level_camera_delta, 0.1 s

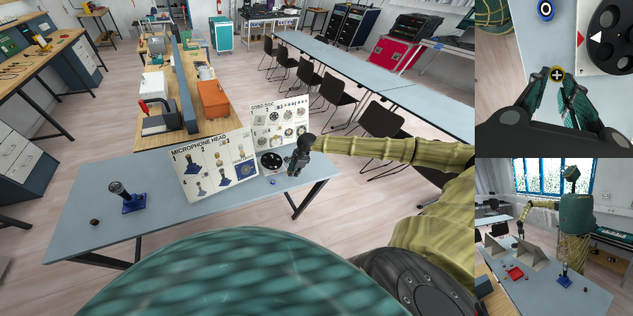R 312 731 514, 0 100 1, 6 -1 100, 26. Base. Head -10 50. Camera 1649, 0 77 64, 100 0 0

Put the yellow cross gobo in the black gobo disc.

R485490507499481500474 B500500500
